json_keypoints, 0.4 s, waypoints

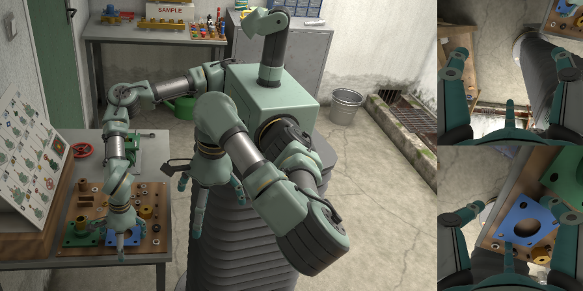R 454 65 24, 0 0 -100, -18 -98 0, 107, tips 0 -57 148, 58 29 147, -57 28 147. L 278 299 365, 0 0 -100, 50 -87 0, 142, tips 0 82 147, 71 -41 147, -71 -41 147. Base. Camera 487 890 967, -29 -77 -57, -95 29 9
{"right": {"points": [454.1, 65.7, 143.6, 465.3, 127.9, 23.4, 442.3, 2.7, 23.8], "thumb": [0.0, -56.6, 147.7], "index": [58.0, 28.7, 146.8], "middle": [-57.0, 28.4, 147.3]}, "left": {"points": [278.0, 299.4, 485.3, 318.2, 228.9, 365.3, 237.8, 369.7, 365.2], "thumb": [0.0, 82.0, 146.6], "index": [71.1, -41.0, 146.5], "middle": [-71.1, -41.0, 146.5]}, "base": [0.0, 0.0, 0.000]}

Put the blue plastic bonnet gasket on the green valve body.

{"right": {"points": [454.3, 66.1, 166.9, 464.2, 121.1, 46.7, 443.9, 10.4, 47.1], "thumb": [0.0, -56.4, 147.7], "index": [45.4, 25.8, 147.9], "middle": [-44.2, 25.5, 148.2]}, "left": {"points": [278.0, 299.2, 485.4, 318.1, 228.8, 365.4, 237.7, 369.6, 365.3]}, "base": [0.0, 0.1, 0.000]}
